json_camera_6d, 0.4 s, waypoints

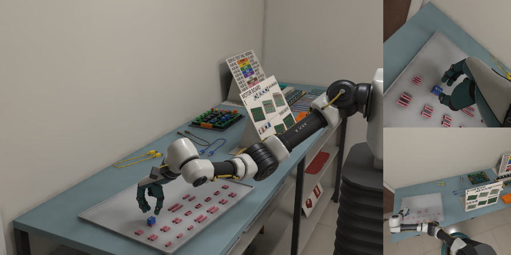R -119 242 1379, 0 95 31, -83 -18 53, 22, tips 15 28 124, 24 66 126, 6 65 125, -10 41 66, -21 39 59. Base. Camera 722, 0 -95 -31
{"arm": {"position": [-0.119, 0.242, 1.379], "rotation": [-0.562, 0.260, -0.785, -0.827, -0.176, 0.534], "gripper": 0.022, "thumb": [0.015, 0.028, 0.124], "index": [0.024, 0.066, 0.126], "middle": [0.006, 0.065, 0.125], "ring": [-0.010, 0.041, 0.066], "little": [-0.021, 0.039, 0.059]}, "base": [0.000, 0.000, 0.000]}

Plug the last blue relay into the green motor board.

{"arm": {"position": [-0.120, 0.271, 1.387], "rotation": [-0.570, 0.260, -0.780, -0.822, -0.177, 0.541], "gripper": 0.022, "thumb": [0.015, 0.029, 0.124], "index": [0.024, 0.065, 0.126], "middle": [0.006, 0.065, 0.125], "ring": [-0.010, 0.041, 0.066], "little": [-0.021, 0.039, 0.060]}, "base": [0.000, 0.000, 0.000]}
